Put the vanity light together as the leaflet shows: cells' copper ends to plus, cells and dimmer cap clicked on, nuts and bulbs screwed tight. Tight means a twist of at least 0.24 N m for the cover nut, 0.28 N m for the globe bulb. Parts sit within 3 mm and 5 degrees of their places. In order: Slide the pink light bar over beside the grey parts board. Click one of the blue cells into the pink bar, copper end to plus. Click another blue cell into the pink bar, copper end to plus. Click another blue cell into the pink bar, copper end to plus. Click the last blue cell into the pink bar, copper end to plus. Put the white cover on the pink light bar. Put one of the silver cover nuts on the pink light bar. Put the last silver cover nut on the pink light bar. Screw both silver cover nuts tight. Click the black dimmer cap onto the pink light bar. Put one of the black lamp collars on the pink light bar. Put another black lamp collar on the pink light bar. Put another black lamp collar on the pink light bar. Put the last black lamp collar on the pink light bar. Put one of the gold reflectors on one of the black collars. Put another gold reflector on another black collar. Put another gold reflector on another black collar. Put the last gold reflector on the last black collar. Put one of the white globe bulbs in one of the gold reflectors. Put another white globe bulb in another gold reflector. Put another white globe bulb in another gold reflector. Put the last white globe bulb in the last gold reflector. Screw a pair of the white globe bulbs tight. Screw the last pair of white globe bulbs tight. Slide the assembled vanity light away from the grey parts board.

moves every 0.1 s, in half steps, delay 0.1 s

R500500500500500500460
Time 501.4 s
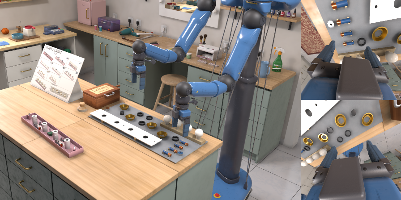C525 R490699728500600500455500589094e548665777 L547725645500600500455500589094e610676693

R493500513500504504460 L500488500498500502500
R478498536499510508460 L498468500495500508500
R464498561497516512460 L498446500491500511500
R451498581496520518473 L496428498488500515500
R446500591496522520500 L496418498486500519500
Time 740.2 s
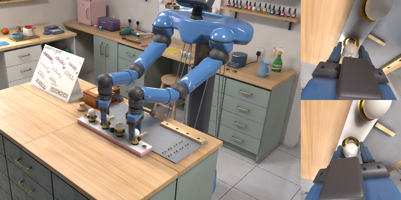C525 R449729672500600500489500599054e486682742 L490728636500600500521500598054e546688690

R502498500500382498500 L500500500500384500500
R502498500500384500500 L500500500500384500500
R500500500500384500500 L500498500500382500500
R500498500500382500500 L502498502498382500500
R500498502500382500500 L500498502498382500500
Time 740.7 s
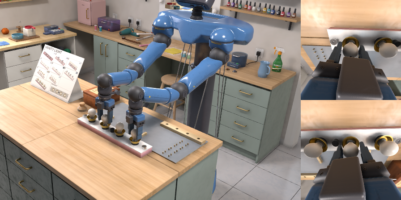C525 R449728672500600500406500534054e486681742 L490728636500600500421500561054e546688690

R500500502500382500500 L500500502500384500500
R500500500500382500500 L500500500500384500500
R502500500500384500500 L502500500500382500500
R502498500500384500500 L500498500498382500500
R500500500500382500500 L500498500498382500500
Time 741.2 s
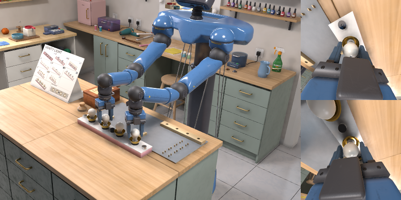C525 R449729672500600500428500430054e486681742 L490729636501600500410501456054e546688689

R500498500500382500500 L500500500498382500500
R500498502500384500500 L500500500500382502500
R500500500500384500500 L500498500500384502500
R500500500500382500500 L502498500500384500500
R502498500500382500500 L502500502498382500500
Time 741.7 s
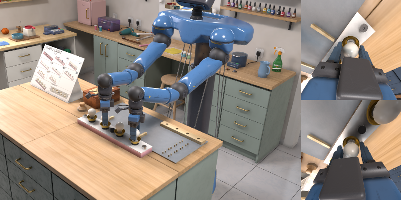C525 R449729672500600500532500405054e486681742 L490728636500600501500501400054e546688689

R502500502500390500483 L500500502498390500484
R500500502500432500500 L500500502500432500500
L500498500
R500498500500496500500
L500498500500500500500
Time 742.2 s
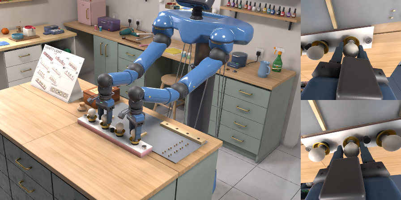C525 R449729672500600500575500434044e486682742 L490729636500600500550500414043e546688689

hold
R500498502500510500500 L500498500500508500500
R500498502500550500493 L500498500500550500494
R500498502500594500504 L500498500500594500500
R500498502500614500500 L500498502500614500500
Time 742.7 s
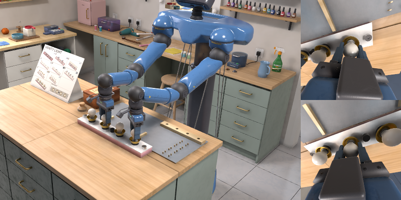C525 R449729672500600500547500412043e486682742 L490729636500600500516500401043e546688690

R500498502500618500500 L500498502500618500500
R500498502500618500500 L500498502502618500500
R498498502500618500500 L500498502502618500500
R498498502500618500500 L500498502502618500500
R498498502500618502500 L500498502502618498500
